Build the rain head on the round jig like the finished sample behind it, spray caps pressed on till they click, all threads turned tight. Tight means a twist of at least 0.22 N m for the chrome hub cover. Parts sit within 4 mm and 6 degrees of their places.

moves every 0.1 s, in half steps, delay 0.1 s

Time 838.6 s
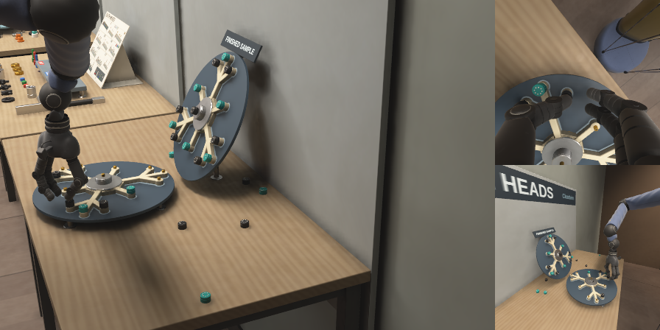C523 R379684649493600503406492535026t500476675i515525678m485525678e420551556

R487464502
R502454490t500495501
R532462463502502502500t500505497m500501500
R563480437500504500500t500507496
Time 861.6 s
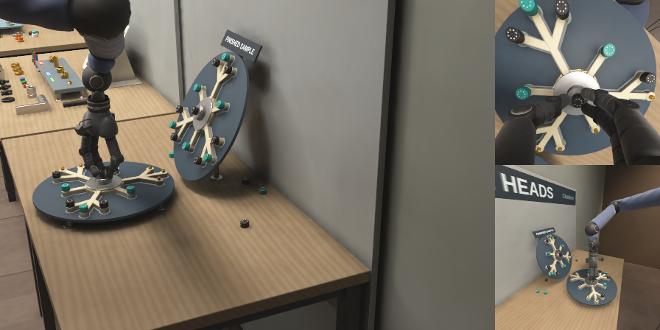C523 R399682683495600504418494557029t500471676i515523677m485524677e429556583

R496472499t500501501i500506501m500503501
R491458502500500502500i500501501e502482492
R477466514501500504500e504486503
R463486525503500507500
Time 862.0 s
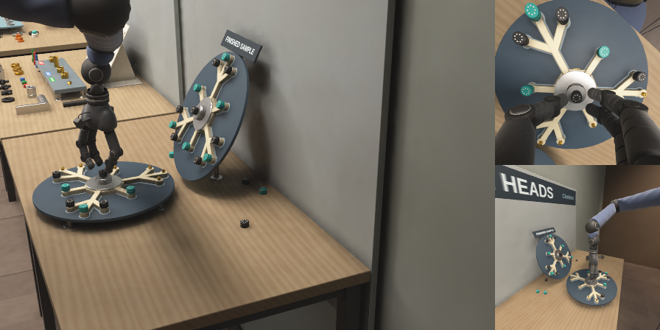C523 R397676684494600505418492557030t500473677i515526678m485526678e429553583

R470510521503500505500
R486526508
R496530499
R498534500t500498501
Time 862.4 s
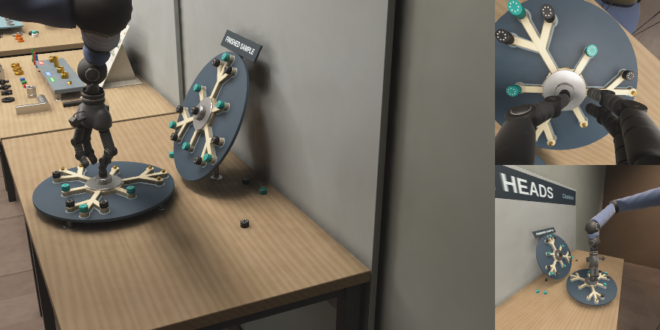C523 R394678686493600506418491557028t500475675i515526678m485525678e429555585

R496534501
hold
Rt500494505
Rt500493506
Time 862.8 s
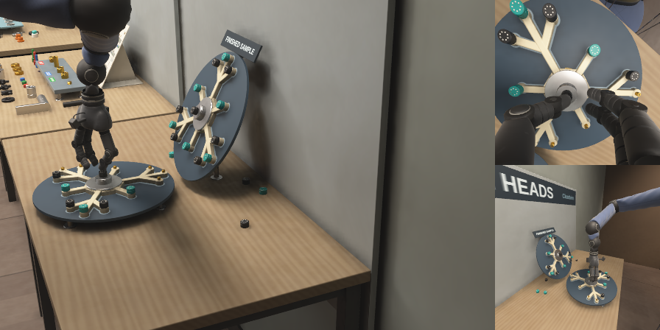C523 R394679686495600504418493557026t500477673i515526678m485525678e429555587

R491526504t500492506
R486506508t500490506
R486484508505500507500t500490506
R496470501505502507500t500492504
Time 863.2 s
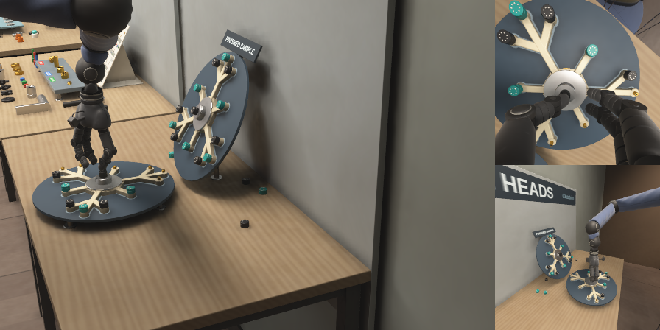C523 R393677687494600505418492557033t500470678i515526678m485525678e430555587

R512460488503508505500t500498501
R543466468502518502500t500504498
R573480451498530500500t500505497e487470430
R591494440498536500500
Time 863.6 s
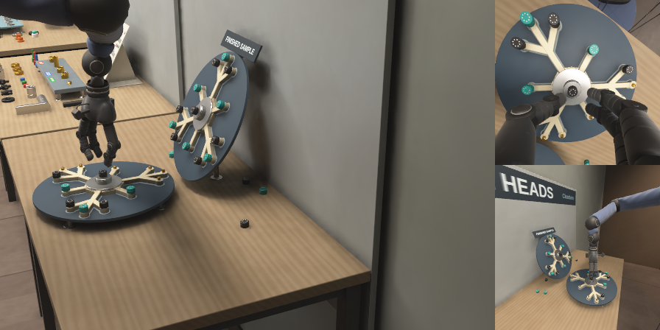C523 R402671681493600506426490567032t500471678i515526678m485525678e428550576

R599498440496538499500t500502499
R601500440496538499500
R601498442496538497500
R601498442496538497500
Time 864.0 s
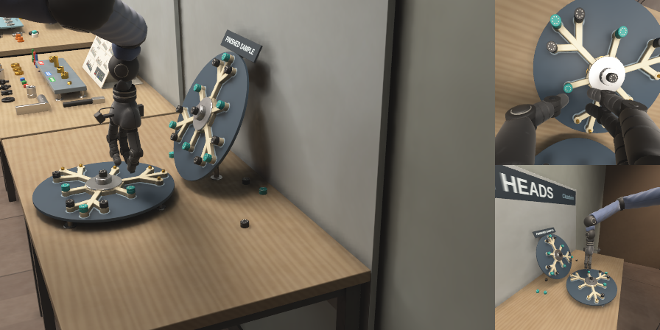C523 R427672667495600506451492587030t500473677i515526678m485525678e423547563

R600500444496538497500
R604504449498540498500
R605506451498540498500e495490485
R608510456496540497500
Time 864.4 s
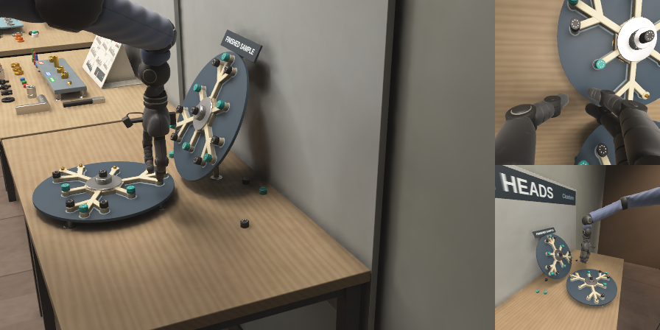C523 R450673655496600505479494597030t500473677i515526678m485525678e421545557

R609510462498538498500
R607514464498538498500
R609514464499538496500
R606514468497538495500
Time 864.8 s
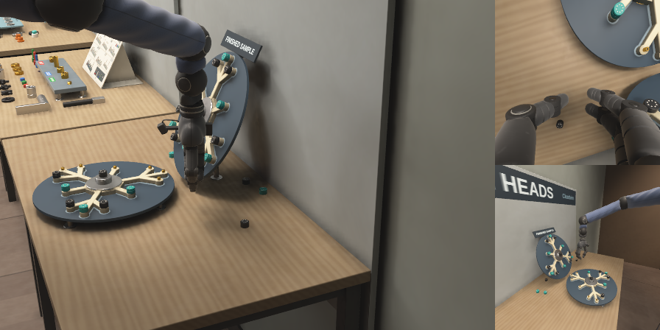C523 R471676648498600505503495600030t500473677i515526678m485525678e422546558

R606514466497538495500
R597518470499534496500
R583526473498530498500e514514545
R559534481498522498500e514518545
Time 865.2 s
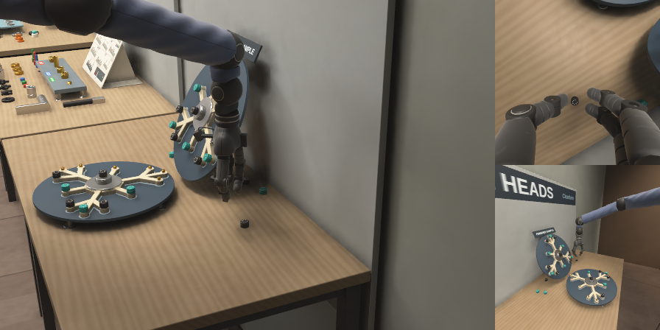C523 R494682641499600504531496595030t500473677i515526678m485525678e424549565

R536536491499512496500
R513534494499506496500
R502526498
R498514500
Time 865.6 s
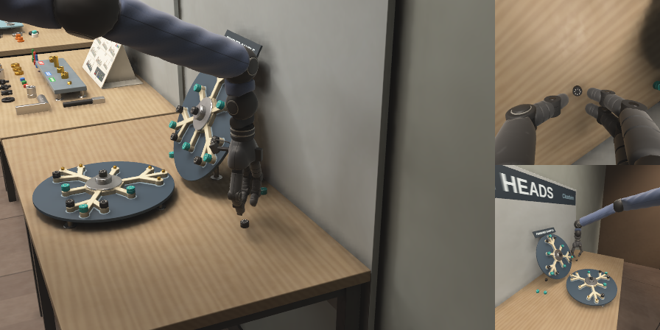C523 R498689640501600504534496594030t500473677i515526678m485525678e425552570

R496504499
R496498499500500500500
hold
hold
R496512501
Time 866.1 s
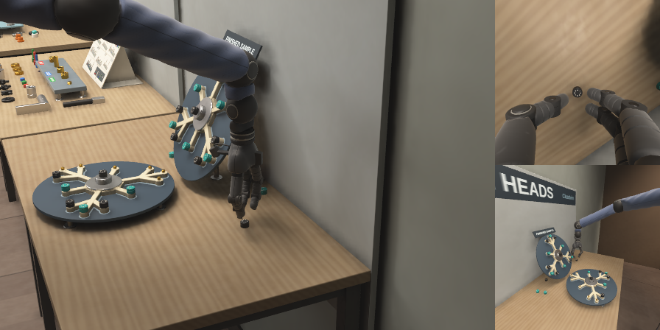C523 R497690640501600504534496594030t500473677i515526678m485525678e426552570

R496528501
R496536501500500498500
R496534499
R494530499
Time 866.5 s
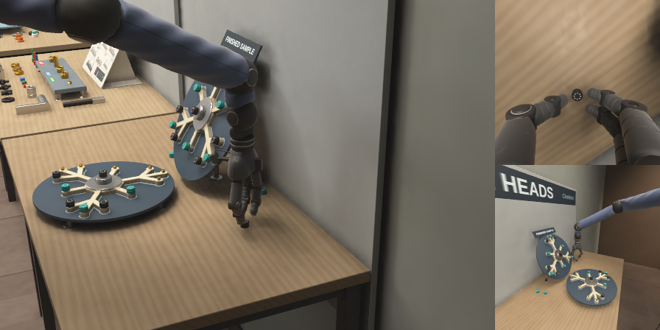C523 R497697640501600504534496594030t500473677i515526678m485525678e426555573

R496522499
R498510500
hold
hold
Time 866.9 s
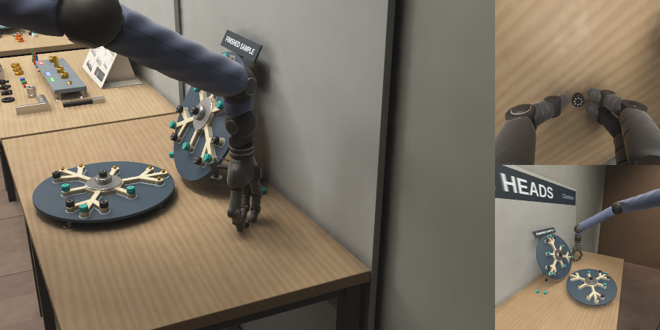C523 R497700640501600503535497594029t500474676i515526678m485525678e426557574

Rt500504500i500495500m500494500
hold
Ri500495500m500494500
Rt500504501i500495500m500494500
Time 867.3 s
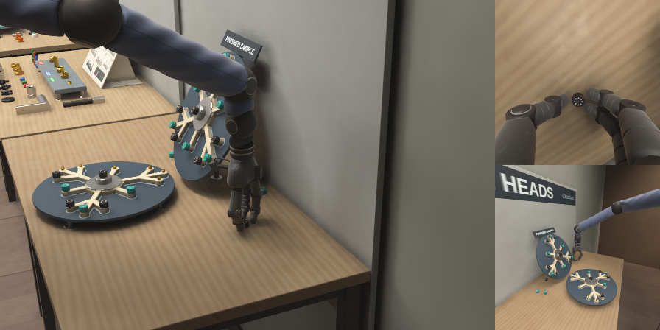C523 R497700640501600503535497594024t500475676i515522678m485521678e426557575

R498506502i500495500m500494500
Rt500504500i500495500m500494500
Rt500506500i500495500m500494500
Ri500495500m500494500
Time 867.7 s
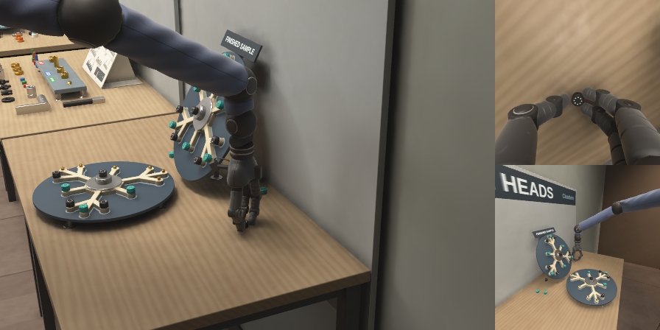C523 R497699640501600502535498594016t500476677i515516678m485513679e426557575

Ri500494500m500494500
Rt500501499i500494499m500499499
Rt500507497i500496498m500495497
Rt500518493i500489495m500487494
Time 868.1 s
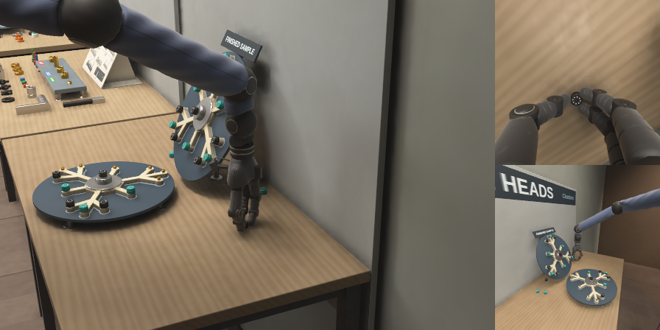C523 R497699640501600502535497594013t500476677i515512679m485511679e426557575

Rt500529488i500482491m500480491
Rt500531486i500479490m500478490
hold
hold
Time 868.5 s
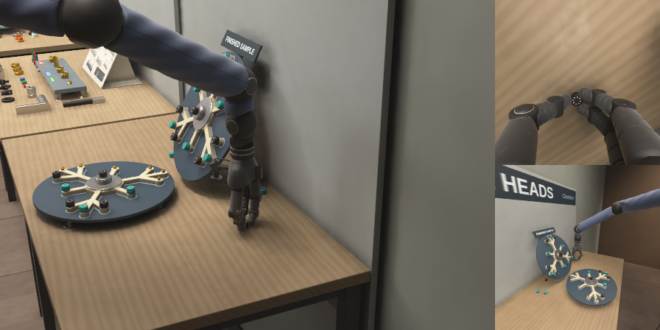C523 R497700640501600502535497594008t500479676i515511678m485508677e426557574

hold
hold
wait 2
R495492503
R495470503
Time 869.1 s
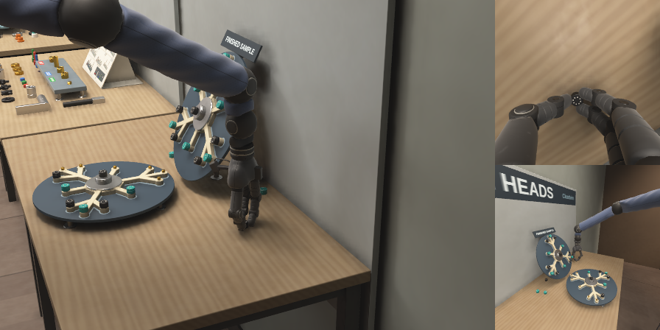C523 R497700640501600503534497594008t500480676i515512678m485509678e426557574

R479444502t500528487i500478489
R448424504502504500500
R414428512502508500500
R391450514500510500500e485472452
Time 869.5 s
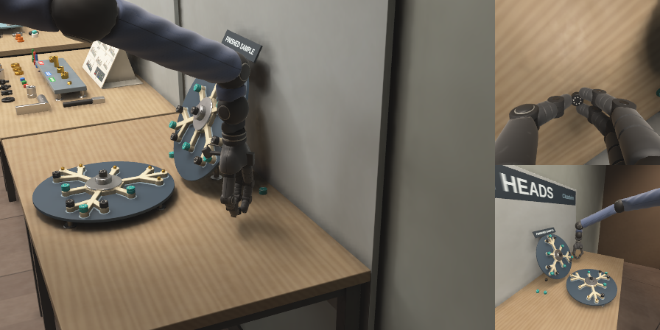C523 R488687641502600504537496593008t500480676i515512678m485509678e423550563

R379466524500510500500
R381470536502512500500
R388472552502512502500
R399470570502512502500
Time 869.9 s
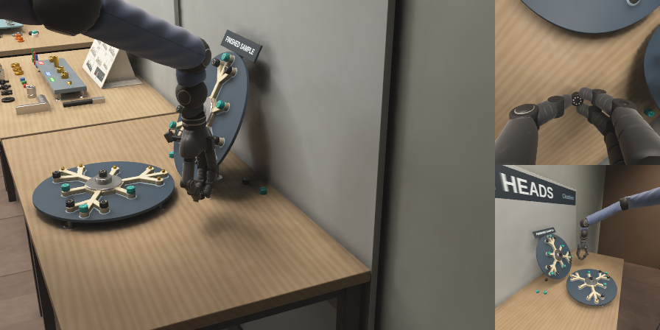C523 R461680651504600505545494589008t500480676i515512678m485509678e421547556

R408472586502512502500
R422472597502510500500e520512553
R429472604502510500500e524512566
R434472608502510500500e526512578
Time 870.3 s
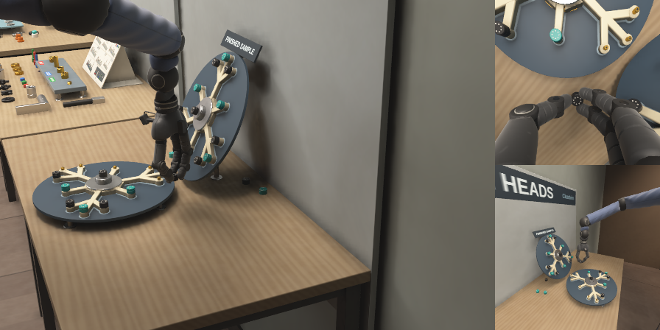C523 R447675669504600506551493585008t500480676i515512678m485509678e424549565

R440480598502510500500
R450490582500508500500
R464500560500506500500
R479512533
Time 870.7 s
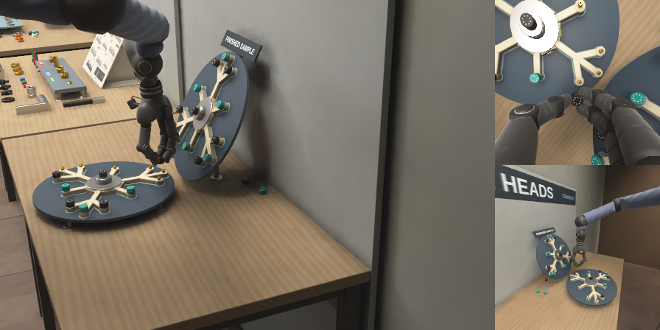C523 R437673686505600506557493582008t500480676i515512678m485509678e428552580

R489516514502502500500
hold
R496500499
hold
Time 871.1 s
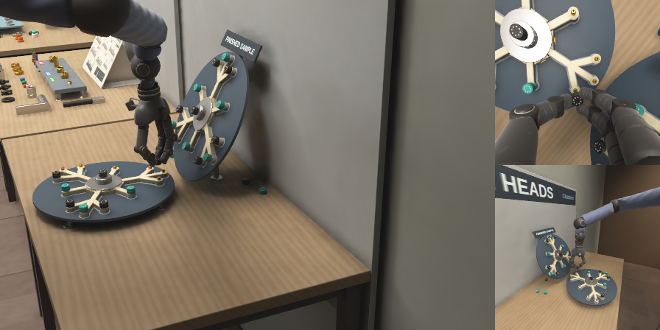C523 R436676688505600506557492582008t500480676i515512678m485509678e429553582

hold
hold
R498512500
R498528498
R498536498
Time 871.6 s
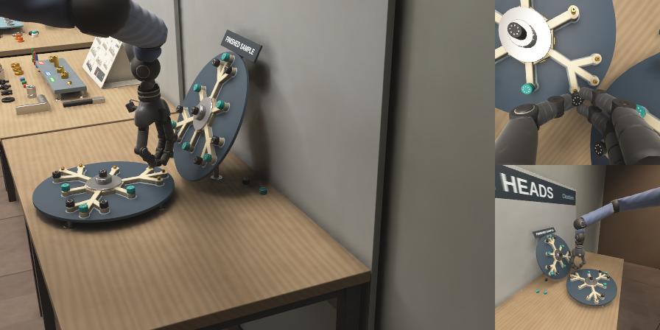C523 R436679688504600506557492582008t500480676i515512678m485509678e429554582

R498532500
R498528498
R496524497500500500500
R496520497
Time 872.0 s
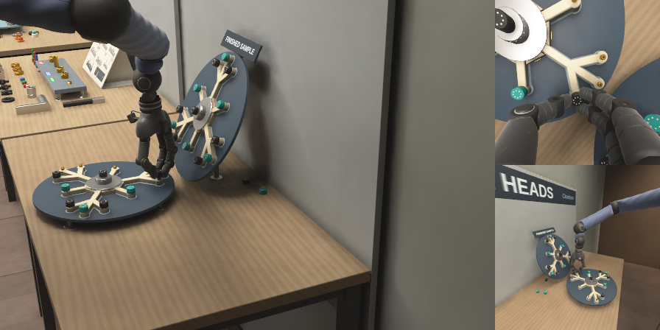C523 R437686688504600506557493582008t500480676i515512678m485509678e428557584

R496516499
R496508499
hold
hold
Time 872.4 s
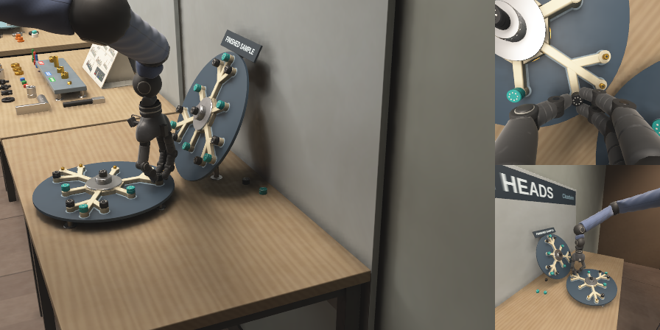C523 R437687688504600506557492582008t500480675i515512677m485509678e428558584

R498502500t500514495i500488495m500489495
R498498500t500501500i500499500m500499500
Rt500499500i500501500m500501500
R496498499t500498500i500503500m500503500
Rt500497500i500503500m500504500
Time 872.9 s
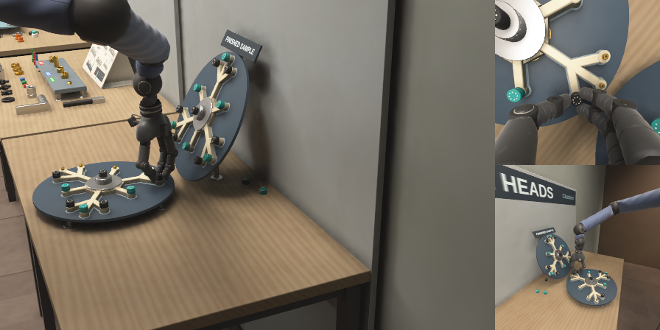C523 R437687688504600506557493582012t500477676i515513678m485510678e428558584

Rt500492500i500512500m500513500
R496494499t500491500i500513500m500517500
R496488499t500496500i500509500m500513500
R498472500t500501500m500505500
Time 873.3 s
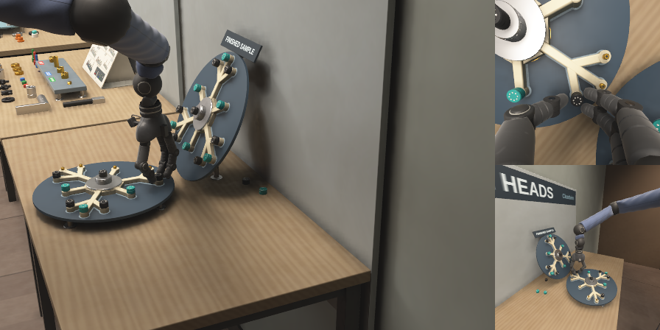C523 R437687688504600506557493582032t500469676i515524678m485523678e428558583

R499458504t500504500e503480496
R510466520503500496500
R520486534505500495500
R515512527505500497500
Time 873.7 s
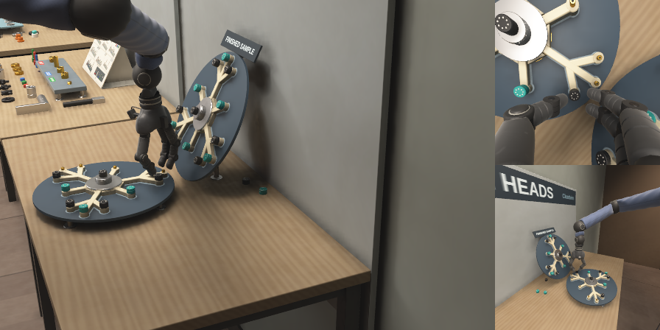C523 R438681691506600508557490581031t500473676i515526678m485526678e429555585

R504526511
R496530499
R496534497t500499502
R498534500t500497503
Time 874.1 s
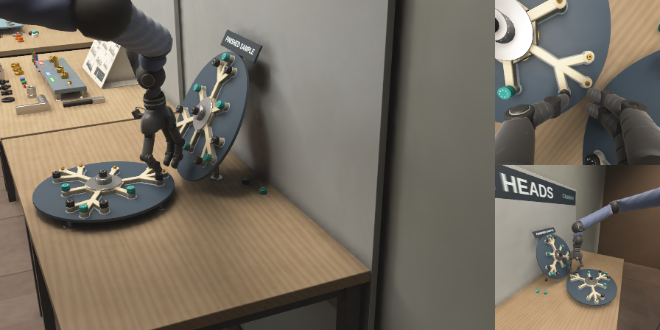C523 R439683693506600508557490581026t500477673i515526678m485526678e429557586

Rt500495504
Rt500493505
Rt500492506
R499528504t500492506
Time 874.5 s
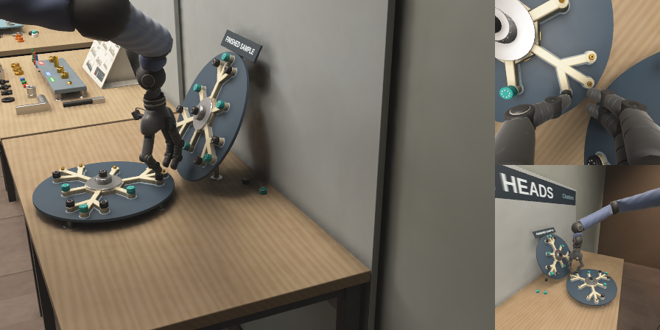C523 R440683693505600507557491582026t500477673i515526678m485526678e429557588

R501508506t500491506
R504486511t500491506
R500468510505498495500
R491452513503490496500
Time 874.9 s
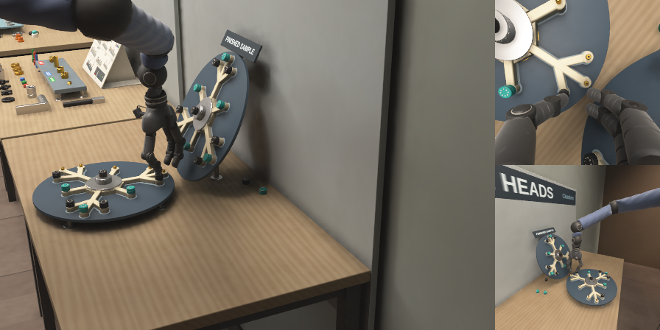C523 R441681695506600508557490582035t500468680i515526678m485526678e429556587

R475456534496466497500t500503498e507486528
R460474559491440496500t500505496e512494576
R452492582485422495500t500505497e512506608
R452498591482414497500e508508626
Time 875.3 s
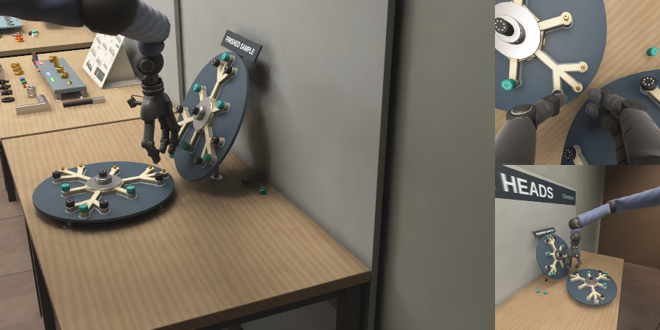C523 R436675703506600505529493596032t500471678i515526678m485526678e431555601

R452500592482412497500e503504631
R450500588482414497500e497500632
R448498588483412495500
R446498589483410495500
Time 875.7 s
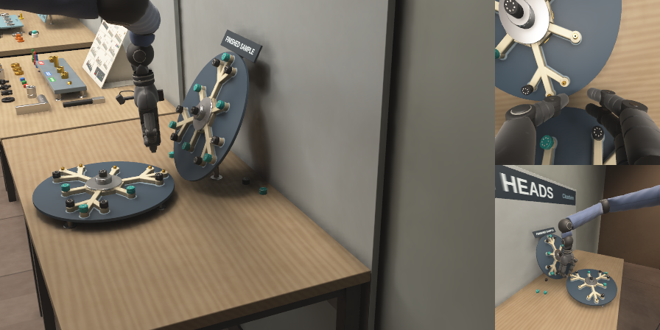C523 R426676723507600496465506594030t500473677i515526678m485526678e431555628

R450498588484414497500
R452500589482412497500e474492623
R465502585482414497500e469466626
R478502581482416499500e462438633
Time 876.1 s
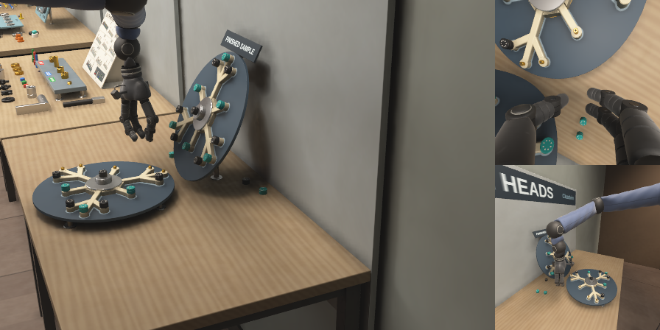C523 R416677744515598490413518545030t500473677i515526678m485526678e426552655

R497502577481414502500e458440622
R513504572479414504500e458472600
R527508562478420506500e462506578
R538508556480426506500e462510570
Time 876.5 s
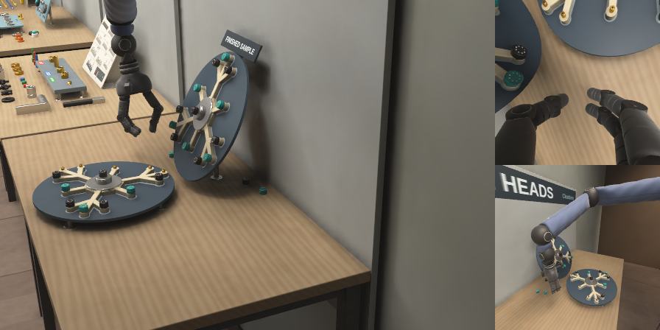C523 R419678759519597485403517483030t500473677i515526678m485526678e418544677

R549508552480428506500
R559510554478424506500
R565516553474422507500
R569512556474422507500
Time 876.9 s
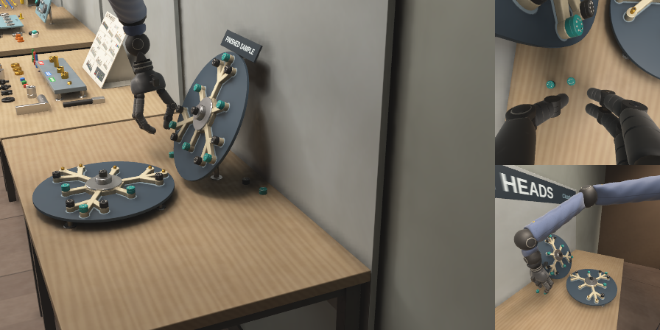C523 R432681770522595480426503433030t500473677i515526678m485526678e408544694

R567514554477424506500
R569518552477422506500
R561520540478430506500
R531528506485452503500e466546528
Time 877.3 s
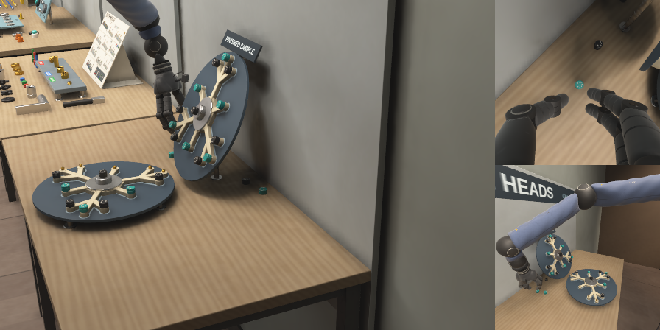C523 R447685781527593477471485405030t500473677i515526678m485526678e394550711

R502528470494476499500e513526484
R488518455
R489502463
R490500478
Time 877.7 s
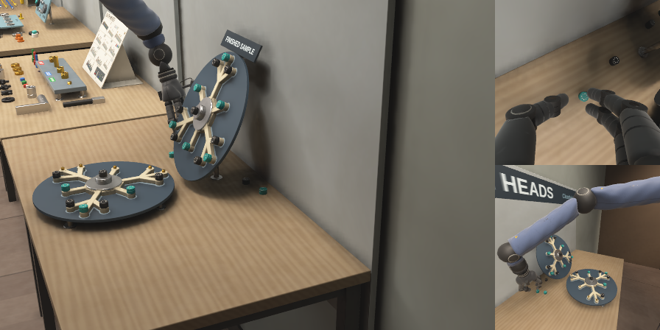C523 R447689776530593477482482403030t500473677i515526678m485526678e399550705

R491498492
hold
hold
hold
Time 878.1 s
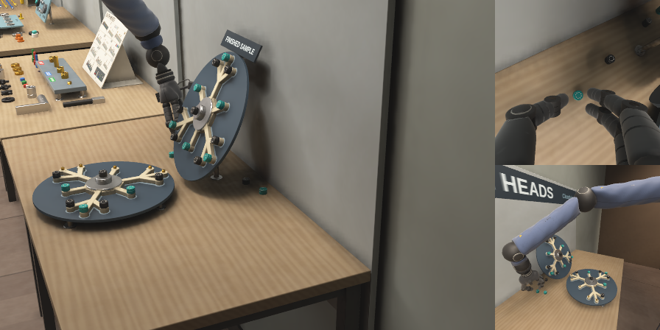C523 R446690774530593477481482403030t500473677i515526678m485526678e399550704

hold
hold
R498498498
R503510493
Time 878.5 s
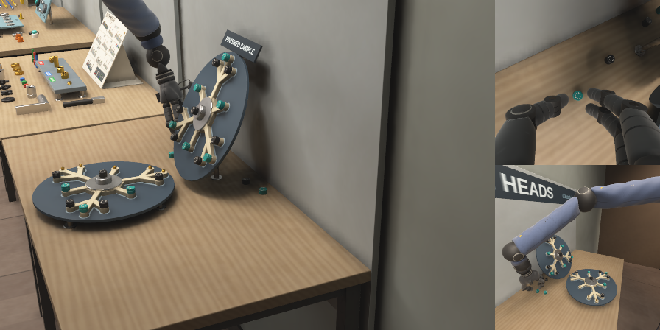C523 R446690774530593477481482403030t500473677i515526678m485526678e400550704

R509522487
R511530486
R508530489
R503530493
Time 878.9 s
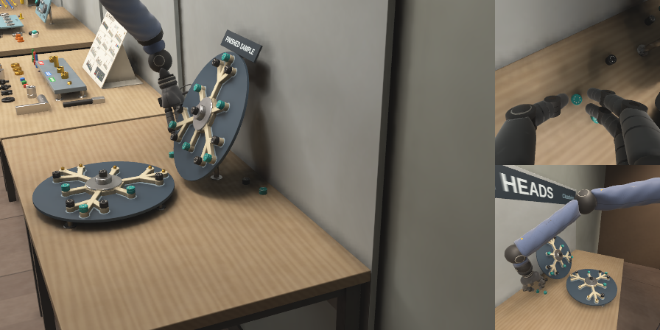C523 R448696772530593477481482403030t500473677i515526678m485526678e399555704

R503524494e487538502
R501512496e492534500
Re489526504
Rt500497501
